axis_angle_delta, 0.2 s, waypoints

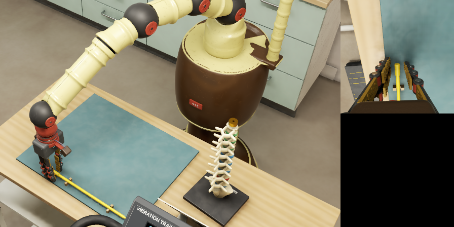R 807 -191 30, -1 0 -100, -100 0 1, 32. Base. Camera 1500 678 1417, -60 -37 -72, -57 82 5

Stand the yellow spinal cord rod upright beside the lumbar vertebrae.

position: 0.0 0.0 0.0; rotation: -0.03 -0.01 -1.00 0.8; gripper: 0.0
base: 0.1 0.0 0.0
